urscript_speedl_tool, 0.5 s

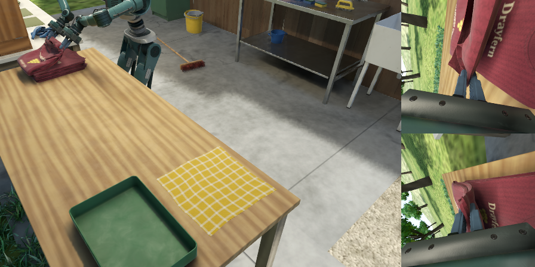R -1006 771 1963, -59 62 -51, 47 79 41, 9. L -865 766 1822, -59 62 -52, 47 78 41, 8. Base. Camera 926, 0 62 78, 100 0 0

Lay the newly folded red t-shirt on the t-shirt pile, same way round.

speedl(in_tool([0.000, 0.060, 0.002, -0.01, 0.01, -0.01]), a=5) # right
rq_move(241) # right
speedl(in_tool([0.001, 0.065, 0.003, -0.03, 0.00, 0.00]), a=5) # left
rq_move(243) # left
set_base([0.000, 0.000, 0.000])
